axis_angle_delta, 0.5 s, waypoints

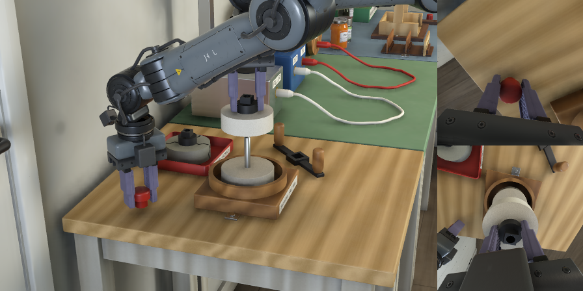R 319 -40 189, 0 0 -100, -93 -38 0, 37. L 486 81 33, 0 0 -100, -65 -76 0, 33. Base. Camera -62 1144 647, 32 -86 -40, -94 -34 -3

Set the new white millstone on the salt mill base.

right position: 0.0 -0.1 -3.2; rotation: -0.23 -0.70 0.67 0.1; gripper: 2.7
left position: 0.0 0.0 0.0; gripper: 0.0
